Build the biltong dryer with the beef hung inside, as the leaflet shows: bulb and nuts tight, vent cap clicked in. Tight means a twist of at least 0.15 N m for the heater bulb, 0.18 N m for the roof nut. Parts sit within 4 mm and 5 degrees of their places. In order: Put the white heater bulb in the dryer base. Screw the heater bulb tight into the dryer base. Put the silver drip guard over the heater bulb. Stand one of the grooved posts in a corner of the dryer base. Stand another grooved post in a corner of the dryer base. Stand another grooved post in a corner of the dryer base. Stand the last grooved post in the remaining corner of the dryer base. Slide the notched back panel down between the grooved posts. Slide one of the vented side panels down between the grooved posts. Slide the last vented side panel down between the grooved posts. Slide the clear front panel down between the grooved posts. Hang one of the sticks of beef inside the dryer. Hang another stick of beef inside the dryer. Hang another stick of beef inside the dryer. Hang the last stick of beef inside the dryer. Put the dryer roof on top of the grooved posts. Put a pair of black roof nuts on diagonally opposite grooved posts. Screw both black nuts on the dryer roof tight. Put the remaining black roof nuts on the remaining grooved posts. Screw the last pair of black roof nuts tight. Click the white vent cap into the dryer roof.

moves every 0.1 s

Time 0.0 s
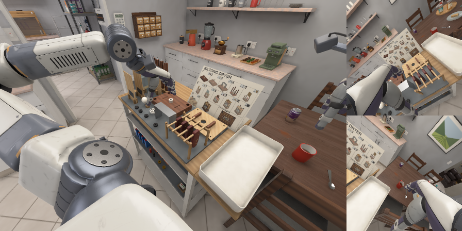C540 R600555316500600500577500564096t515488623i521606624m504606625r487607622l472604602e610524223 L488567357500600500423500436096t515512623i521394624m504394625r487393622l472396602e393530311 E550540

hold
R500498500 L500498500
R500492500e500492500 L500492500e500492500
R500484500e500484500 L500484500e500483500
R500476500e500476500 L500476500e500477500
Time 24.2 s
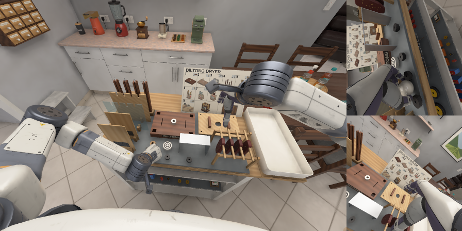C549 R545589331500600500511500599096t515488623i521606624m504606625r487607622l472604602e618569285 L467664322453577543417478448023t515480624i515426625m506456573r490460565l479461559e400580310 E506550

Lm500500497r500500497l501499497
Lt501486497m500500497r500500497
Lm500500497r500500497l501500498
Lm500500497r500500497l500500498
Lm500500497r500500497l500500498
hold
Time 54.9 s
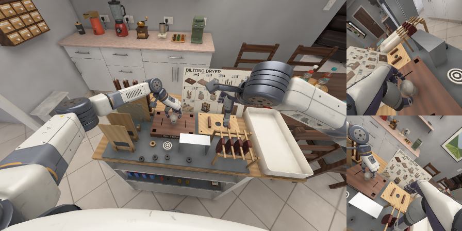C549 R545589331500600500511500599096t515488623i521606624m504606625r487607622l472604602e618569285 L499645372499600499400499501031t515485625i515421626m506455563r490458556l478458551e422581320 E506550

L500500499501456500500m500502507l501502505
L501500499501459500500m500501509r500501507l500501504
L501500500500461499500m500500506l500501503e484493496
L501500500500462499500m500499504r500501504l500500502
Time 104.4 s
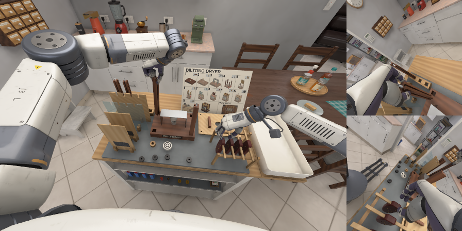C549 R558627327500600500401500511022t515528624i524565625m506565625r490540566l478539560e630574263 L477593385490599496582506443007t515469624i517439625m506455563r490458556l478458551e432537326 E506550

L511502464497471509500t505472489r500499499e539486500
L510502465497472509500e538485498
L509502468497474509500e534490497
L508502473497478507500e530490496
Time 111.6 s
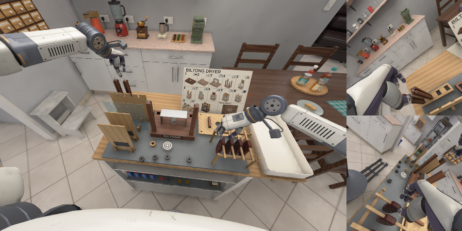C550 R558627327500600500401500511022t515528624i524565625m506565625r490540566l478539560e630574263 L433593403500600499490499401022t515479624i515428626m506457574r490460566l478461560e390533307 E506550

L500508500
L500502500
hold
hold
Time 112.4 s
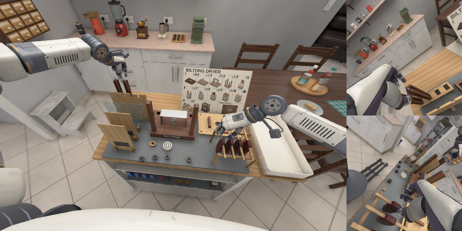C549 R558627327500600500401500511022t515528624i524565625m506565625r490540566l478539560e630574263 L433601403500600500489500401022t515479624i515428626m506457574r490460566l478461560e390537308 E506550

L500528500
L500523500
L500512500
hold
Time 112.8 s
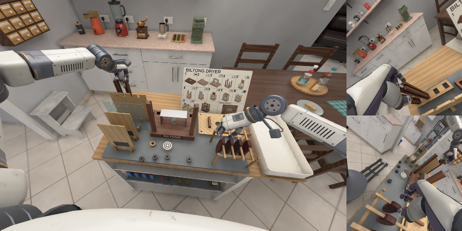C549 R558627327500600500401500511022t515528624i524565625m506565625r490540566l478539560e630574263 L433609403500600500489500401022t515479624i515428626m506457574r490460566l478461560e390540309 E506550

L500500500
hold
hold
Lt500496500i500506500
hold
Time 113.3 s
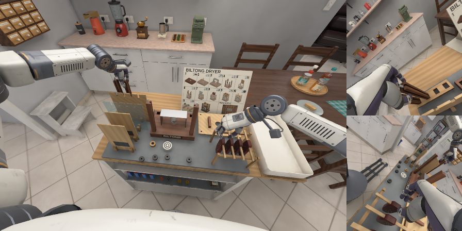C549 R558627327500600500401500511022t515528624i524565625m506565625r490540566l478539560e630574263 L433609403500600500489500401018t516477624i515430626m506457574r490460566l478461560e390540309 E506550

Lt500496500i500506500
Lt499496500i500506500
Li500506500
Lt499497500i500506500
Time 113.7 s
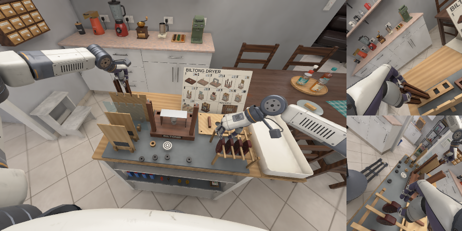C549 R558627327500600500401500511022t515528624i524565625m506565625r490540566l478539560e630574263 L433609403500600500489500401011t515473624i515437626m506457574r490460566l478461560e390540309 E506550

Lt500496500i500506500
Lt501496499i501506498
Lt502484496i503516494m500500497r500500498l501500498
Lt503474490i505525488r500500497
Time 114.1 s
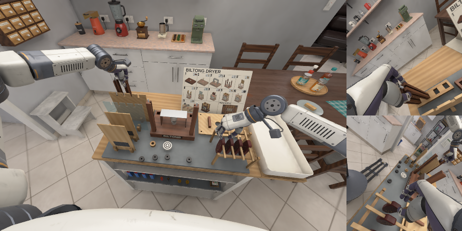C549 R558627327500600500401500511022t515528624i524565625m506565625r490540566l478539560e630574263 L433609403500600500489500401008t515472624i516440625m506456573r490460565l479461559e390540309 E506550

Lt503470488i505527487m500500497l501499497
Lt503470488i505528487m500500497r500500497
L500494500t503471489m500500497r500500497l501500497
L500484499i505528487m500500497l500500498
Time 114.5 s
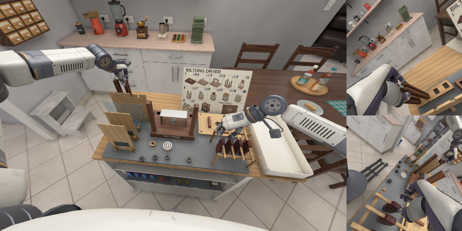C549 R558627327500600500401500511022t515528624i524565625m506565625r490540566l478539560e630574263 L433608403500600500489500401007t515471624i517440625m506456569r490460561l479460556e390540309 E506550

L501472500m500500497r500500497l500500498
L501464499m500500497l500500498e499485496
L509464499500504500500e502485498
L523472497500511500500m500500497r500499498l500499498e506489502
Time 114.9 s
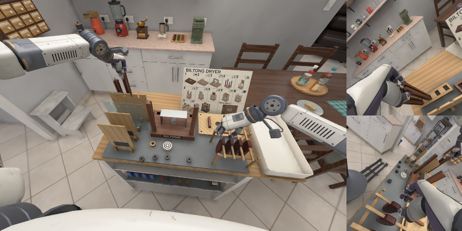C549 R558627328500600500401500511022t515528624i524565625m506565625r490540566l478539560e630574263 L435595403500600500486500401007t515471624i516441625m507456566r490460559l479460554e390535307 E506550

L540484496500518500500
L552493495500524500500
L558499495500527500500m500499498r500499499l500499498
L559501494500528500500e522506517
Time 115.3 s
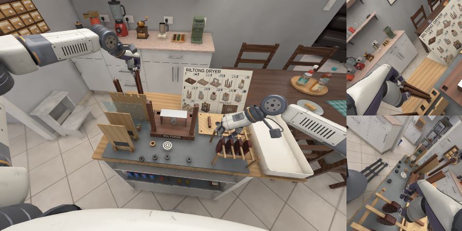C549 R558627327500600500401500511022t515528624i524565625m506565625r490540566l478539560e630574263 L454592401500600500456500410008t515471624i516441625m507455563r490459557l478459551e395535311 E506550

L560500494500528500500
L560499493500529500500r499499499
L560500493500529500500
L560500494500529499500e537513520
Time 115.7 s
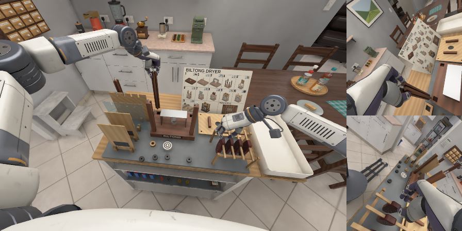C549 R558627327500600500401500511022t515528624i524565625m506565625r490540566l478539560e630574263 L477592398500600500425500434008t515471624i516441625m507455563r490458556l478458551e406539318 E506550

L561500494500528499500e542511519
L561500494500528500500e548512518
L558500489501529499500e546513515
L553500484504529497500
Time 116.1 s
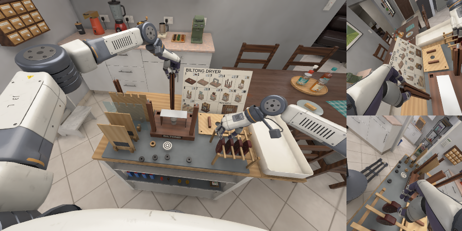C549 R558627327500600500401500511022t515528624i524565625m506565625r490540566l478539560e630574263 L500593395501600500406501466008t515471624i516441625m507455563r489458556l478458551e423544325 E506550

L543501476507527495500
L534502469510525493500
L524502465511522491500
L518503466510519491500
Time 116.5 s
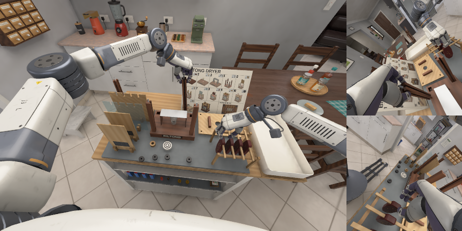C549 R558627327500600500401500511022t515528624i524565625m506565625r490540566l478539560e630574263 L513593384512599512401512499008t515471624i516441625m507455563r489458556l478458551e425549326 E506550

L513505473508514492500e484511497
L509509481505510494500e489510497
L505510490503506497500e494509498
hold
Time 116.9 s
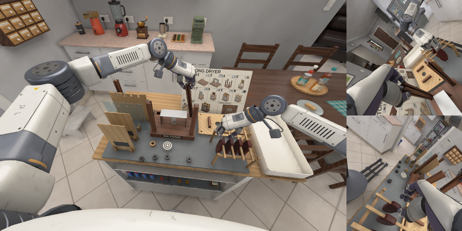C549 R558627327500600500401500511022t515528624i524565625m506565625r490540566l478539560e630574263 L517596377520597517402518513008t515471624i516441625m507455563r489458556l478458551e420554325 E506550

hold
hold
L500500499t505471488r500499499
hold
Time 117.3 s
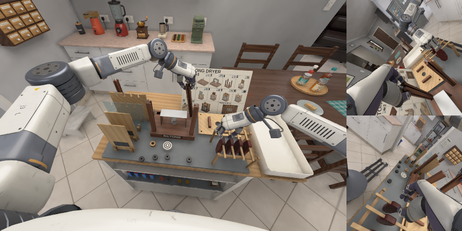C549 R558627327500600500401500511022t515528624i524565625m506565625r490540566l478539560e630574263 L517596377520597516402518513008t515470624i516440625m507455563r490457556l478458551e421554325 E506550

L501504498500497499500
L502507498501495498500
L502509498502495498500
L501507498
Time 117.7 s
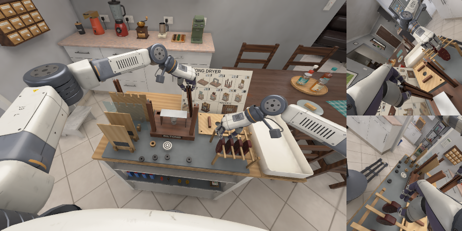C549 R558627327500600500401500511022t515528624i524565625m506565625r490540566l478539560e630574263 L518599376521596519402520508007t516470624i516440626m507455563r490457556l478458550e419555324 E506550

L498504498501499499500
L496504497
L495504497
L496503497
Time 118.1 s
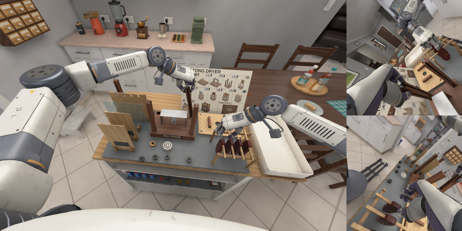C549 R558627328500600500401500511022t515528624i524565625m506565625r490540566l478539560e630574263 L517599375522596520402521508007t516470624i516440626m507455563r490457556l478458550e417556324 E506550

L497504498499500501500t503472489
L500504501498500502500
L505504505497500504500
L511505509495500506500
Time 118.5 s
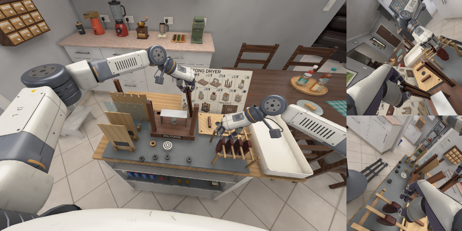C549 R558627328500600500401500511022t515528624i524565625m506565625r490540566l478539560e630574263 L517600376519597517402518507007t516470624i516440625m507455563r490457556l478458550e418555325 E506550

L517506514494500508500
L519507516493500509500
L518508515494500509500
L514509512495500507500
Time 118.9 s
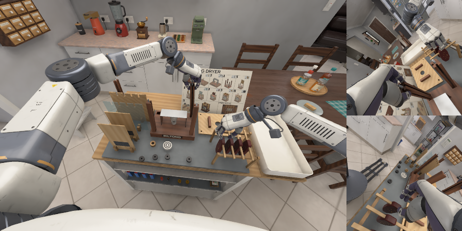C549 R558627328500600500401500511022t515528624i524565625m506565625r490540566l478539560e630574264 L523599381510599510401509506007t516470624i516440625m507455563r490457556l478458550e432553328 E506550

L507510508497500505500
hold
hold
hold
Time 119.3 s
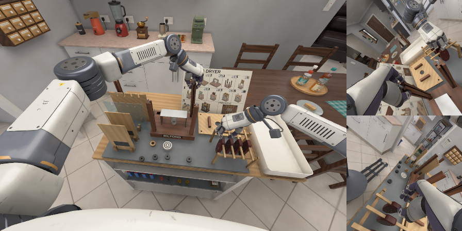C549 R558627328500600500401500511022t515528624i524565625m506565625r490540566l478539560e630574264 L525599382508599508400507506007t516470624i516440625m507455563r490457556l478458550e437552328 E506550

hold
L500504502
L499498501t502472489e499494499
L495496498501500498500
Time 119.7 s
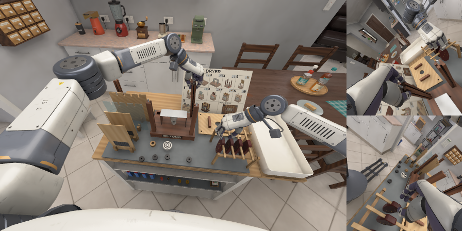C549 R558627327500600500401500511022t515528624i524565625m506565625r490540566l478539560e630574263 L524598381507599508400506506007t516470624i516440625m507455563r490457556l478458550e437551328 E506550

L490495494504500495500
L485496489507500492500
L484497486508500491500
L486500488506500491500
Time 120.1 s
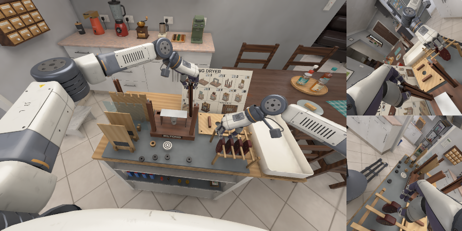C549 R558627328500600500401500511022t515528624i524565625m506565625r490540566l478539560e630574263 L520597378517597517401516507007t515470624i516440626m507455563r490457556l478458550e425552326 E506550

L491501492504500493500
L496501497
L499500499
hold
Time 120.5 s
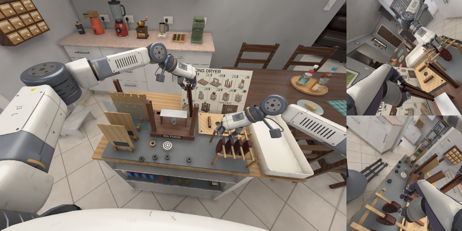C550 R558627327500600500401500511022t515528624i524565625m506565625r490540566l478539560e630574263 L518597376521596519402520507007t515470624i516440626m507455563r490457556l478458550e418554324 E506550

hold
hold
hold
hold
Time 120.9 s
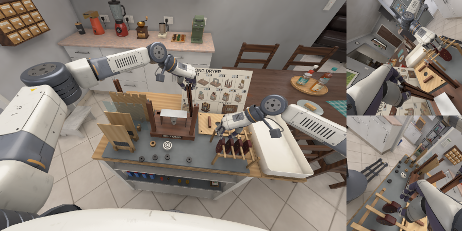C549 R558627327500600500401500511022t515528624i524565625m506565625r490540566l478539560e630574263 L518597376521596519402520507007t515470624i516440626m507455563r490457556l478458550e418554324 E506550

L500503501502502499500
L499506501503504498500
L498508501
L498507500
